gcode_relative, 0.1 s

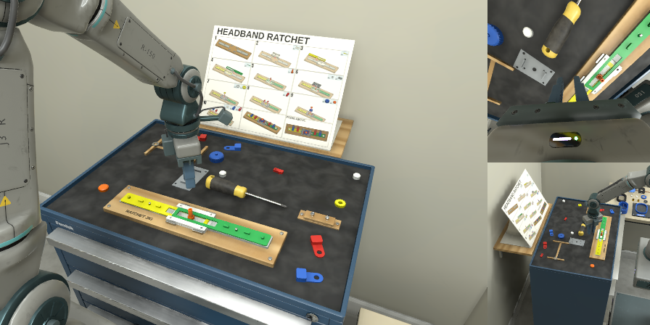R 469 7 65, 1 0 -100, -74 -67 0, 20. Base. Camera -39 -368 538, 74 35 -57, 43 -90 0

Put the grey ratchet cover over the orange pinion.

G91 G1 X15.4 Y10.0 Z-1.3 A-0.3 B0.1 C9.1 S53.1
